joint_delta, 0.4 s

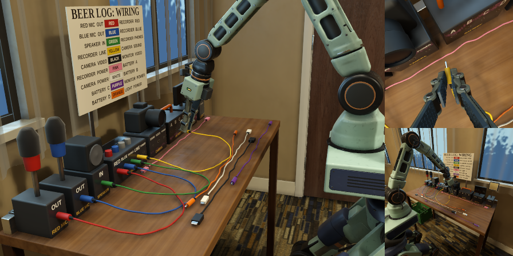R joints 5 23 -4 111 -2 26 8, 565 -91 88, 33 -9 -94, -26 -97 0, 11. Torso joints 280. Base. Camera 87 1077 480, 35 -89 -30, -93 -35 -3

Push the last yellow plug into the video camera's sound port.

R444530541478486495491489 B500500500
